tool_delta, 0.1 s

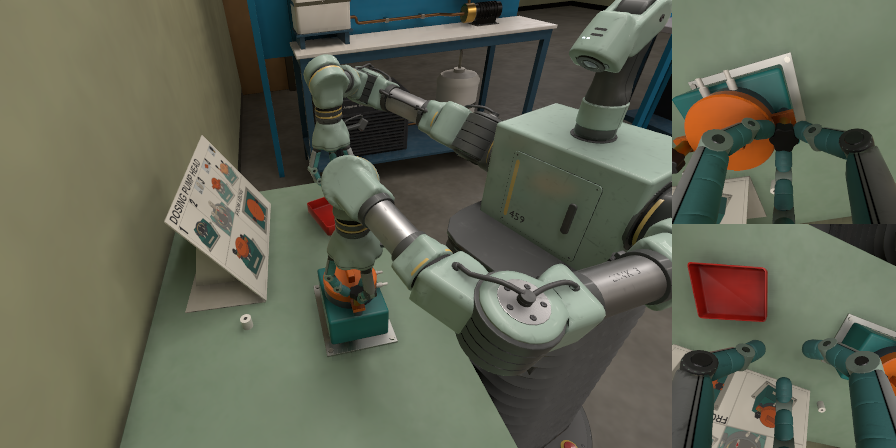R -36 459 796, 0 100 -1, 2 -1 -100, 43, tips 0 -30 146, 25 15 147, -25 15 147. L 3 523 480, 0 100 0, 44 0 -90, 22, tips 0 20 146, 17 -9 146, -16 -9 146. Base. Camera 669, -4 60 80, 100 7 0

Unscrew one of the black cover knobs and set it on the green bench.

R500500500500500500501t500500500i500500500m500500500 L500500498500500470485t500488495i485508492m513510492 B500500500
